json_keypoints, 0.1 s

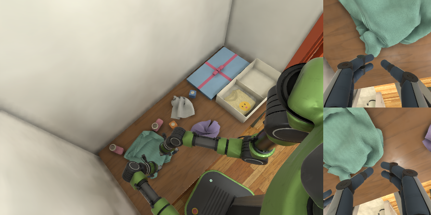R 436 -75 97, 0 0 -100, -60 -80 0, 16, tips 0 -17 145, 12 16 146, -12 16 146. L 454 69 96, 0 0 -100, -56 -83 0, 15, tips 0 17 145, 12 -16 147, -12 -15 147. Base. Camera 185 80 1257, 35 -29 -89, -83 -54 -15
{"right": {"points": [436.4, -74.5, 216.6, 446.9, -60.2, 96.5, 425.2, -89.1, 96.6], "thumb": [0.0, -16.9, 145.4], "index": [11.5, 16.4, 146.3], "middle": [-11.5, 16.1, 146.5]}, "left": {"points": [454.7, 68.7, 215.6, 444.4, 54.6, 95.6, 464.1, 83.9, 95.7], "thumb": [0.0, 16.9, 145.4], "index": [11.5, -15.8, 146.7], "middle": [-11.5, -15.4, 146.6]}, "base": [0.0, 0.0, 0.000]}

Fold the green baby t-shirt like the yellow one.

{"right": {"points": [434.7, -74.3, 212.9, 445.1, -60.1, 92.9, 423.7, -88.4, 93.0], "thumb": [0.0, -16.8, 145.8], "index": [11.5, 17.1, 146.2], "middle": [-11.5, 15.7, 146.0]}, "left": {"points": [452.7, 68.7, 212.5, 441.7, 54.4, 92.5, 462.0, 83.7, 92.5], "thumb": [0.0, 17.1, 145.5], "index": [11.5, -15.6, 146.8], "middle": [-11.5, -15.7, 146.8]}, "base": [0.0, 0.2, 0.000]}
